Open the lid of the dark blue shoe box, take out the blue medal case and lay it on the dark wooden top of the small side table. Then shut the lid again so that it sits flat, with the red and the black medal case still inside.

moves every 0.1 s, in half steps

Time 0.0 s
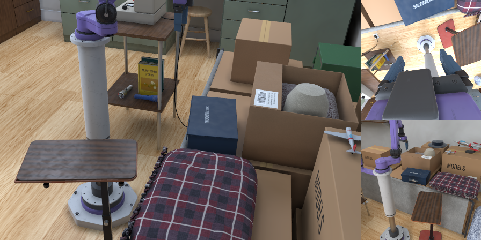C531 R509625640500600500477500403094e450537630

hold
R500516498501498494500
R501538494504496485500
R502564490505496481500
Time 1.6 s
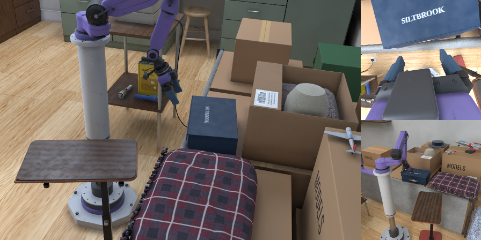C531 R509703626551586497488504401094e497585630

R511588482493498463500
R513582483492496461500
R513578483492498459500
R512572485494500459500
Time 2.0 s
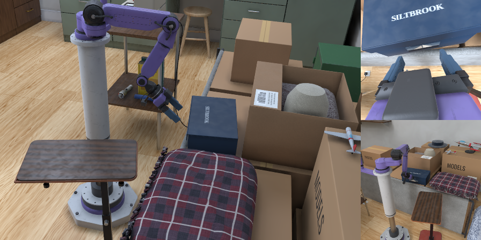C531 R512721622575566493490501400094e498618629

R511560488496500460500e477628492
R509542490496500466500e480600491
R505520497499500481500
hold
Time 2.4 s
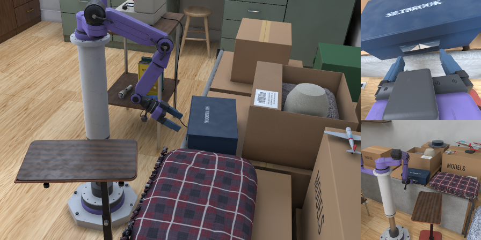C531 R514729620586550492490500400094e493639628

hold
hold
R521498499
R540496498498498501500
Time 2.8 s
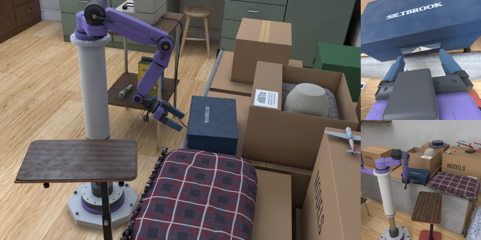C531 R517728620586550492491500400094e494638627

R540496498
R527496499
R515488498
R506478500
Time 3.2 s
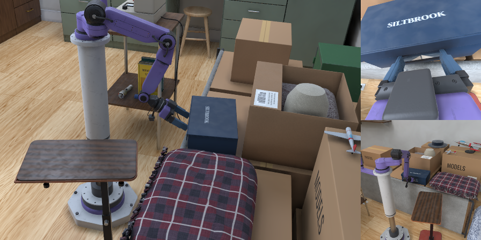C531 R522726620586550492491499400094e496635626

R504468499
R506460501
R508450500501500502500
R515440500500500506500
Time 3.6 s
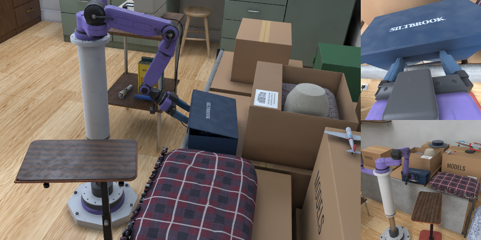C531 R523716620585552492491500400094e498626626

R525426498501500511500
R533414498500500515500
R538408497500500516500
R544408497501500519500
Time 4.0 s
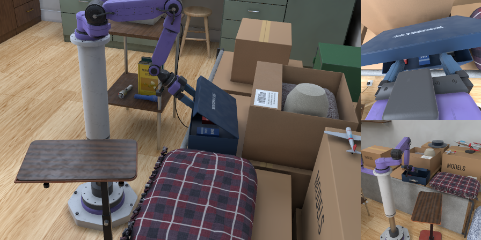C531 R530697619578562492491499400094e501600624

R552412497501500519500
R563418496502500515500
R571426496501500513500
R576434495501500513500
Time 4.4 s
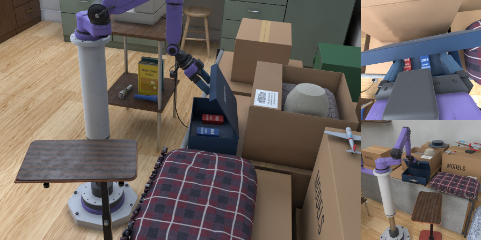C531 R545680618570571493491500400094e495575622

R571448496501500513500
R563462496501500513500
R555474495503500511500
R538484497503500513500
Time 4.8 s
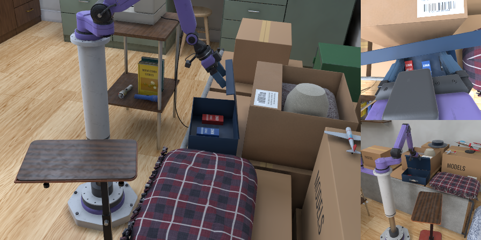C531 R558672617563578495491500400094e493567622

R498504500502498523500
R460528504502498533500
R441550504502500540500
R439564505503500544500
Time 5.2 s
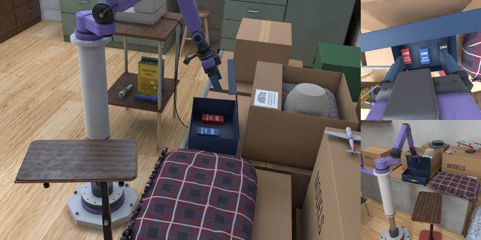C531 R549680618540591497492500400094e495567622

R454576503502500540500
R473588501503500536500
R483594502502500533500
R487592501502502532500
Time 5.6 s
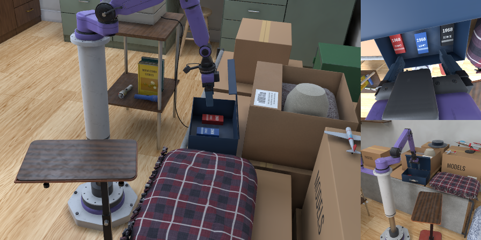C531 R543699618514599499492500400094e504580622

R490578499501502527500
R492558498500500523500
R496530501500500515500
hold
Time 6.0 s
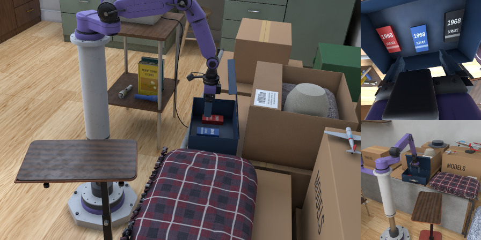C531 R542710618499600500491500400094e510593622

R500502500
hold
R502504500
R504520499
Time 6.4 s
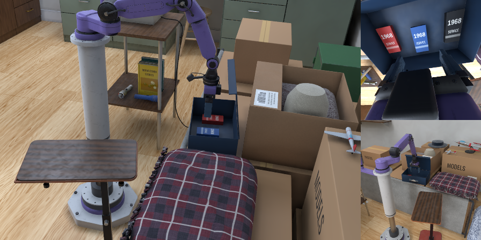C531 R542711618499600500491500400094e510594622

R509542498
R511564499500500498500
R512576501
R508576500
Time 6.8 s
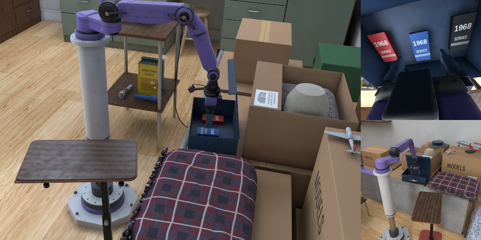C531 R545725618500600500491500400094e512607622

R504570499
R502556499
R500542500
R500534500
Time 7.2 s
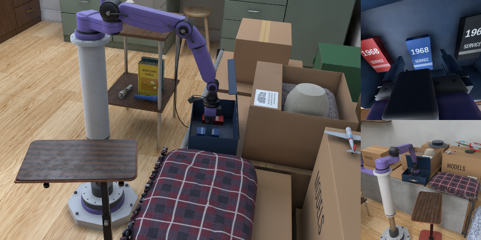C531 R545737618500600500491500400094e512620623

R502530500
R500518500
hold
hold
R500500500500500500460
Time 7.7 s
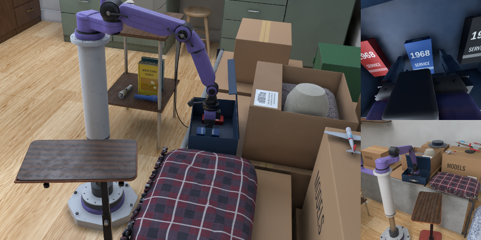C531 R545740618500600500491500400094e512625623

R500500500500500500460
R500500500500500500460
hold
R500500500500500500460
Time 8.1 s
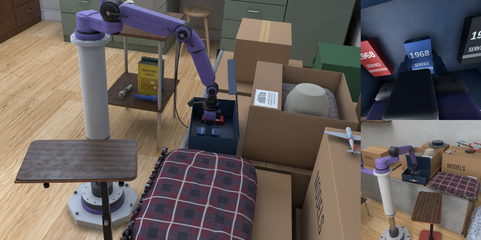C531 R545740618500600500491500400055e512625623

R500500500500500500490
R500500500500500500490
R500500500500500500490
R500496500500500500490
R500478500
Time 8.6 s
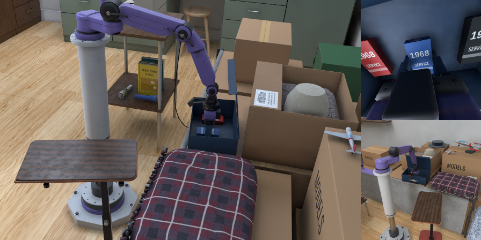C531 R545740618500600500491500400053e512624623

R502454500
R500430500
R500414502
R500406500
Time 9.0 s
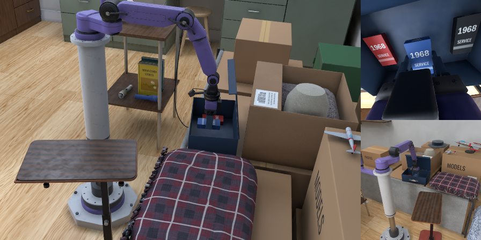C531 R545726618501600500491500400053e513609623

R498408500
R498418500
R500434500
R500464500
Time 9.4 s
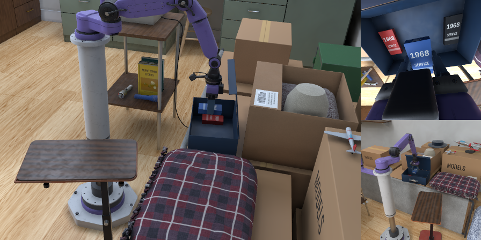C531 R545707618500600500491500400053e511592622

R500490500
R500500500
hold
R496498499
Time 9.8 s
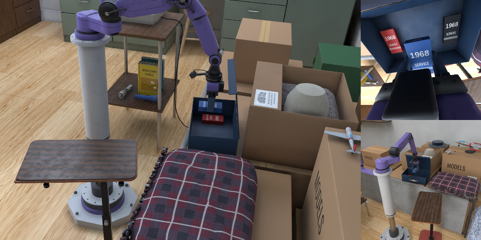C531 R545706618500600500491500400053e510591623

R480488489500502502500
R461476476498506508500
R437464463498512514500
R415458451499518518500
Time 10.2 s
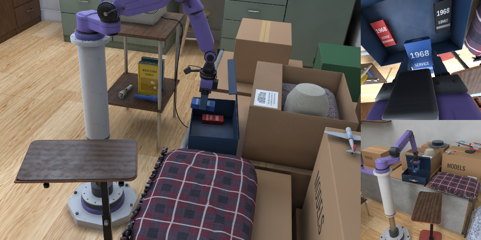C531 R534700612493600499484498401053e507585619

R401462444501524521500
R392468439502528523500
R390478439503532521500
R390490439504536517500
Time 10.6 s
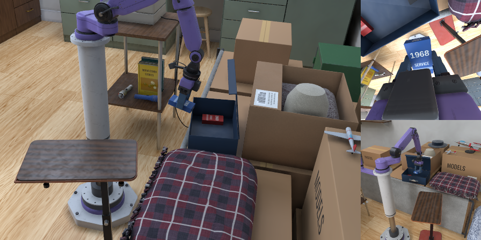C531 R510694599478597505463496407053e499577607

R392498439503540513500
R392500439503542511500
R392502437504542507500
R392504437503544505500
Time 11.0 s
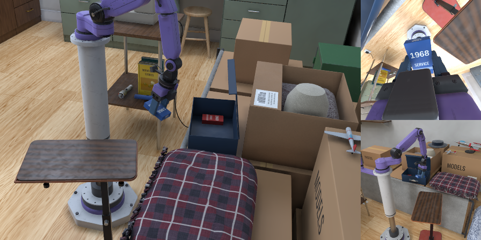C531 R485694585475595516435496424053e487575589

R392506437500546502500
R395506436499546498500
R395508434497546495500
R395510434494546492500
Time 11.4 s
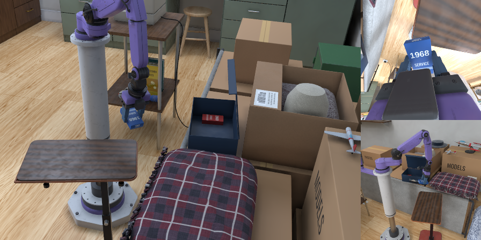C531 R462696571484596522413497452053e467575571

R397510434490544491500
R399510435485542492500
R403518436481538493500
R411528438481534493500e405520467
